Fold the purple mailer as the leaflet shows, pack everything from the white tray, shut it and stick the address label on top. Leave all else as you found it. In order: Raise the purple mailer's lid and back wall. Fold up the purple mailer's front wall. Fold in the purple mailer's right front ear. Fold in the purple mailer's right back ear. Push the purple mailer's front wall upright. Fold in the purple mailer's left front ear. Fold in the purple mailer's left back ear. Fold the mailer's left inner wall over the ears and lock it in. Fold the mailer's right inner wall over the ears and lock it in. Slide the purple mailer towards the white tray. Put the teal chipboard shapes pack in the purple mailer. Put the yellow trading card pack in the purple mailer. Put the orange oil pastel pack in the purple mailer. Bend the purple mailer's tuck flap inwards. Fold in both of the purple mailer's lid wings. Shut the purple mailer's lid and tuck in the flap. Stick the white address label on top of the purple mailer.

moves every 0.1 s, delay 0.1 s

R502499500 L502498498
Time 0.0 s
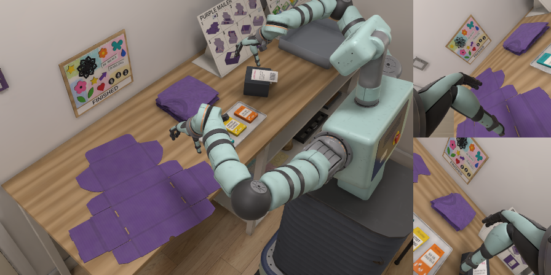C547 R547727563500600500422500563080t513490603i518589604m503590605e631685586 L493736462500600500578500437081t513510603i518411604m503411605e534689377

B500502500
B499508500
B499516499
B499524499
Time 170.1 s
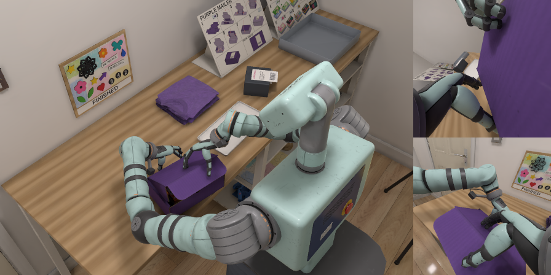C547 R501755451485583446412514546073t513496604i518582605m503582605e584754495 L476780477515598508426517435081t512510603i518412605m504411605e469743390

hold
R504502498505500506500t500506500i500494500m500494500 L503498499500501500500
R506504497510499512500t500511500 L506497498
R506505497512499514500t500505500
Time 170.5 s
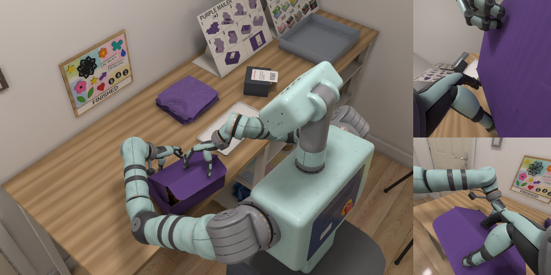C547 R501756451478585452411502546065t513500605i518578605m504579605e588757493 L477780476516598508425517436081t512510603i518412605m504411605e469743390

R505505498512499514500t499505500i500495500m500495500 L502498498
R503506499512498514500t499506500i499495500m500497500
R501506500512497515500t499507500 Lt501500500
R500505501511496515500
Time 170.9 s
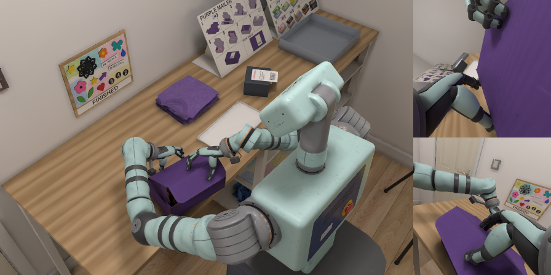C547 R502759451460585466412475541056t514505605i518573605m504576605e597762489 L477779476516598508425517436081t512510603i518412605m504411605e469743390

R500505502511495515500t499507500i500496500m500497500
R499505502510493514500t499507500i500495500 Lt501501500
R499505503510492514500t499507500m500496500
R499505503510491513500t499507500i500496500m500497500
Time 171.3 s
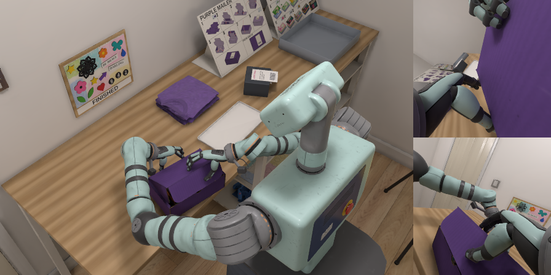C547 R501761452445580474417452528050t514508605i517570605m504573605e606762491 L477779476516598508425517436081t512511603i518412605m504411605e469743390

R498505503510490512500t499507499i500496500m500497500
R499507501508492510500t498507499i500496500 Lt502500500
R502510499505495508500t498507499i500496500m500498500 Lt502499500
R503511497503497505500t498507500i500495500m500497500 L501499499i500498499
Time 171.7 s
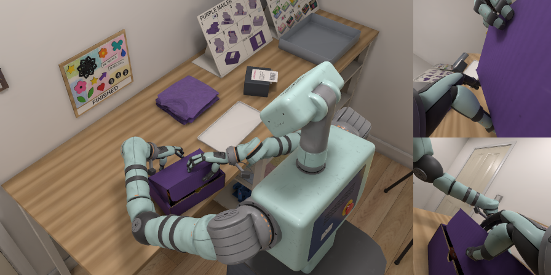C547 R501764452437574476423438512046t515511604i518569605m504570605e612761492 L477779476516598508425517436081t512512603i518412605m504411605e469743390

R502510496502498502500t498505500i500496500m500498500 Lt502498501
R502508496500500495500t498503500m500499500 Li501497499
R502507495498502489500t497502500i500497500e490495508
R501504496498501492500i500498500m500501500
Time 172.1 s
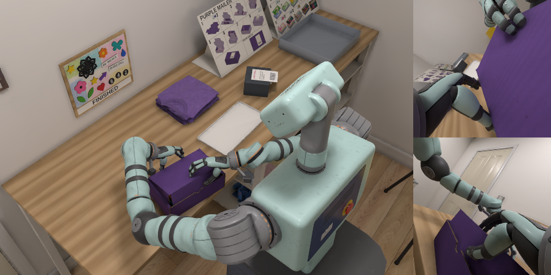C547 R502768451441577476419443513043t515512605i518568605m504569605e612761492 L478780476516598508425517436081t512510603i518411604m504411605e469743390

R501501498500500497500t499500500 Lt503500500i501497499
hold
Rt500499500i500499500 Lt502500500
R500499499499500499500t499499500 Li499500500
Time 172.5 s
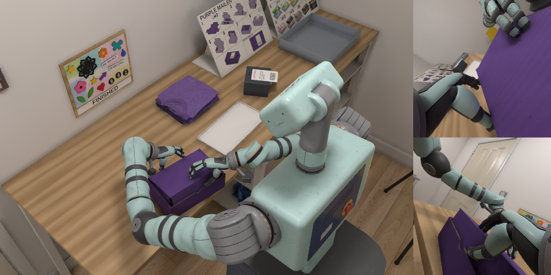C547 R503768450443579475418445513044t514512605i518568605m504570605e611760493 L478780476516598508425517436081t514510604i518409603m504411605e469743390

R500499498496503494500i500499500 Lt501501500i500501500
R501499497494506490500
R502499496493507488500t499495500i500504500m500502500 Li500501501
R502499496493507488500t500495500i500505500
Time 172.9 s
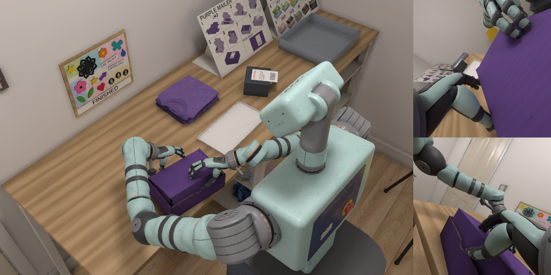C547 R503768449452583473413457523046t513511605i518568605m504572605e607761491 L478780476516598508425517436081t513511603i518410604m504411605e469743390

R502501497494505491500
R501504497497502494500i500502500 Lt501500500
R501508498500500498500t500499500m499498501
R502510498502499502500m499497501
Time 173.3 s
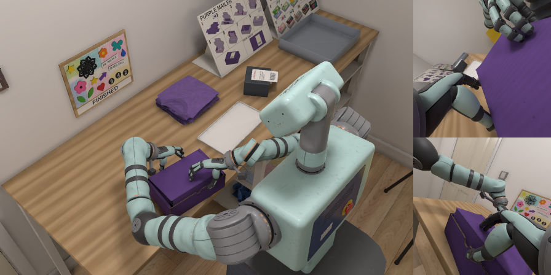C547 R504770449458586470411466529053t513507605i518572605m504574605e605763490 L478780476516598508425517436081t514510603i518412605m504411605e469743390

R502511498502498504500 Lt500501500
R501512499503498504500m499497500
R501512499503498504500
R501511499502498503500m499497500
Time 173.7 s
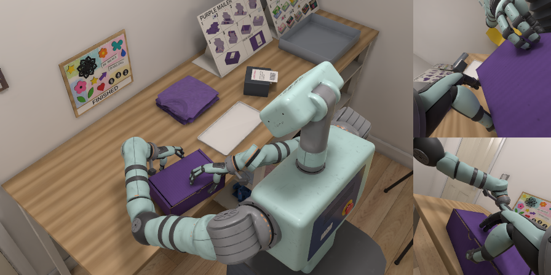C547 R504776448454584472412460525053t513507605i518573605m503573606e609764488 L478780476516598508425517436081t513511603i518412605m504411605e469743390

R501507499502498502500m500497500
hold
Lt501499500
Rm500494500
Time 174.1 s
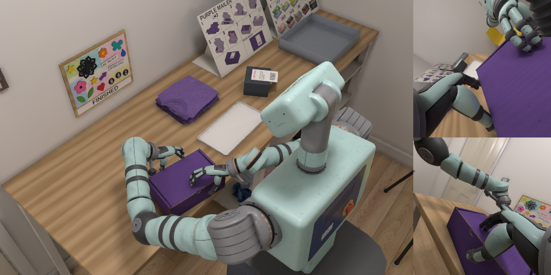C547 R504777448452583473413457523054t513507605i518573605m504575605e611764488 L478780476516598508425517436081t513512603i518412605m504411605e469743390

hold
Rm499493501 Lt501498501
R500499499t500502500i500497500m499495501 L500497500t500494502i500503501m500503500
R502483500t500504500i500495500m500491501 L497489503t500493502i500505501m500505500
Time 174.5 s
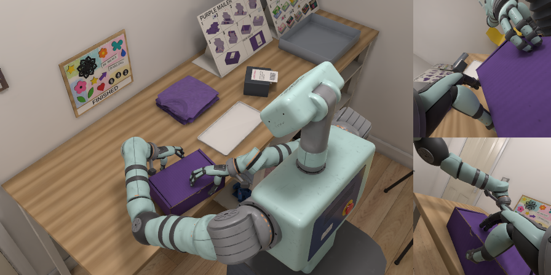C547 R504776448452583473413457523054t513507605i518572605m503574605e611764488 L478779476516598508425517436081t513509604i518413605m504411605e469743390

R505466505500500499500m500489500e493488516 L495481506m500505500
R513469521501500500500t500504500i500495500m500495500e506479526 L494477507t500495500i500502500m500505500
R520482537503501500500t500504500i500495500m500497500e524471530 L494477506t500496500i500499499m500505500
R524489544504501500500t500504500 L495482497501498500500i500497498m500505500
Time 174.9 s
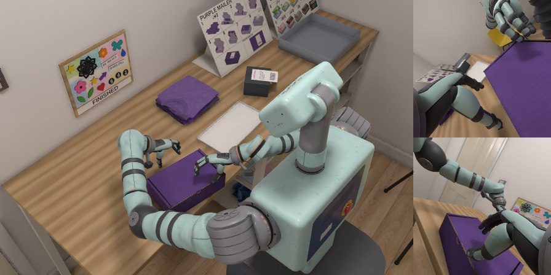C547 R509766458452584475413457523042t513511605i518566605m503565606e614756498 L475771479516598508425517436070t513502605i517421607m504418605e467738393

R524490545504501500500t499500500i500499500 L494487485502496500500t500496500i500492498m500505500
R523491544504501500500t500509499i500494499m500496499 L493490478502495499500t500496500m500505500
R522491543504501500500t500502500i500499500m500500499 L492491477502495499500m500505500
R522491544504501500500t501508499i500495499m500497499 L492491477502495499500t500496500m500505500
